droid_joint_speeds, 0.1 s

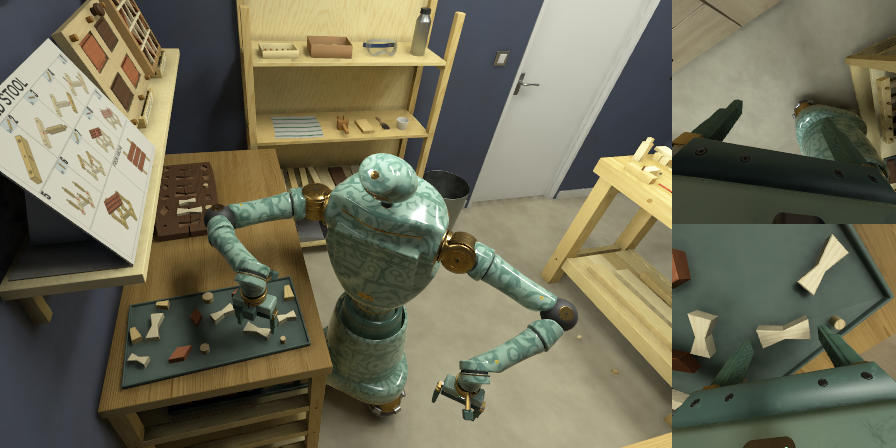R joints 102 48 -82 109 131 -119 92, 500 -218 914, 0 0 -100, -16 99 0, 91. L joints 26 81 -45 124 85 -81 67, 348 383 701, 0 0 -100, 0 -100 0, 110. Torso joints 215. Base. Camera 1039 207 1869, -71 -28 -64, -43 90 8

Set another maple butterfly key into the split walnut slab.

[-0.12, 0.01, 0.00, 0.02, -0.16, 0.09, -0.05, 0.18, 0.00, 0.01, 0.00, 0.00, 0.00, 0.01, 0.00, 0.00, 0.000, 0.000, 0.000, 0.00]
